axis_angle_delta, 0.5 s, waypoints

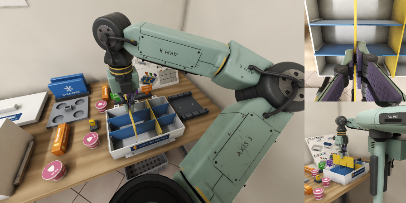R 540 81 157, 0 0 -100, 33 -94 0, 2. Base. Head -1 44. Camera 238 -1 475, 72 -1 -70, -2 -100 0

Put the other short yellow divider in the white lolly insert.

position: 0.1 0.0 -2.9; gripper: 0.0
head: 0.0 -0.2
